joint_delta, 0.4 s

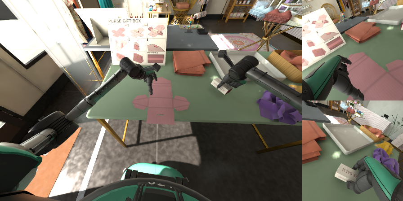R joints 60 54 -56 98 30 -84 98, 601 -326 862, 19 12 -97, 55 -83 1, 18, tips 15 24 124, 15 69 125, 6 45 63, -10 41 57, -22 42 51. L joints 45 30 -41 102 37 -71 42, 562 58 855, -4 -29 -96, -99 14 0, 69, tips 15 10 124, 15 -104 124, 6 -43 74, -10 -40 66, -21 -39 60. Torso joints 226. Base. Camera 142 11 1269, 60 9 -80, 13 -99 -2

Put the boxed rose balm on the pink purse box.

R488492472616493493493485t501514497i502486497m500500500r500502499l501499500 L603449501298579540343499t500499500i500499500m500500501r500500500l500500500 B500500500
